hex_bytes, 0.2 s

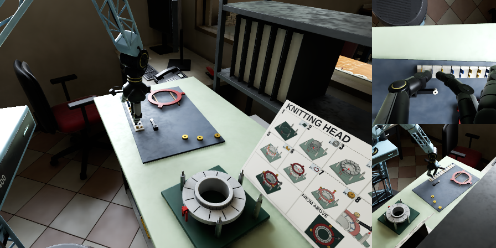R -229 568 881, -12 99 5, -37 -9 93, 8, tips 0 -17 176, 30 125 157, 0 14 178, -30 125 157. Base. Camera 632, 0 57 82, 100 0 0

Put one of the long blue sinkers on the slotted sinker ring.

8027ED862800800800F13800800800800800800800800800800800800800800800
